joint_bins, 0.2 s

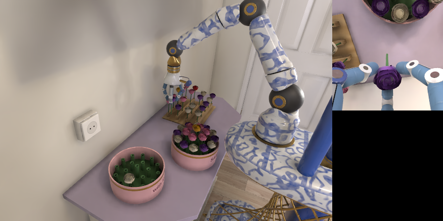R joints 22 32 29 99 -19 53 -37, 534 -1 234, 1 0 -100, 62 78 1, 30, tips 0 -24 146, 20 11 146, -20 11 146. Torso joints 582. Base. Camera 96 815 725, 43 -74 -52, -86 -51 3

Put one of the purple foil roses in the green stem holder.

110 132 133 124 123 131 150 28 128 128 128 128 128 128 128 128 128 130 128 128 128
